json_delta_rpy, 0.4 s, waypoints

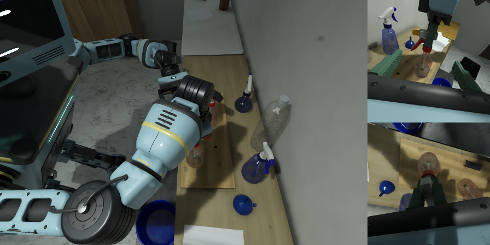R 574 -8 188, 0 2 -100, -46 89 1, 16. L 530 107 212, 34 -91 -26, -94 -35 0, 104. Base. Camera 572 -330 720, -6 58 -81, 100 3 -5

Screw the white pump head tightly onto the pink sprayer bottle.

{"right": {"position": {"x": -1.1, "y": -2.3, "z": -2.9}, "rotation": {"roll": -0.1, "pitch": -0.5, "yaw": -0.4}, "grip": 0.00}, "left": {"position": {"x": 0.4, "y": 0.0, "z": -0.2}}, "base": {"forward": 0.1, "left": 0.1, "turn_left": 0.0}}
